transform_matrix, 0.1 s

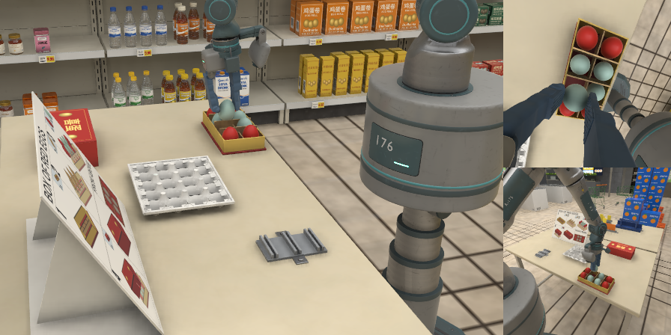R 334 -370 97, -12 5 -99, -91 38 13, 38. Base. Camera 1330 829 673, -60 -67 -43, -76 65 2
matrix: -0.386 -0.915 -0.122 0.334 -0.923 0.383 0.049 -0.370 0.002 0.132 -0.991 0.097; gripper: 0.038
base: 0.000 0.000 0.000

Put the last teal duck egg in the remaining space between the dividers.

matrix: -0.385 -0.915 -0.122 0.335 -0.923 0.382 0.049 -0.370 0.002 0.132 -0.991 0.077; gripper: 0.032
